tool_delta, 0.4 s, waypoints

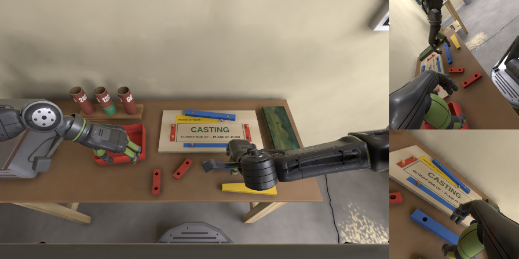R 122 569 255, 0 100 1, 4 -1 100, 50, tips 15 14 124, 24 79 125, 6 79 125, -10 40 66, -22 39 60. L -213 507 239, 1 100 0, -100 1 -6, 50, tips 15 -14 124, 24 -79 125, 6 -79 125, -10 -40 66, -21 -39 60. Base. Head 0 56. Camera 1396, 0 83 56, 100 0 0

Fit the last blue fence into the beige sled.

R498498502500500500499t500503500i500498500m500498500r500500500l500500500 L499499501500499499499t500500500m500500500r500500500l500500500 B500500500 E500500
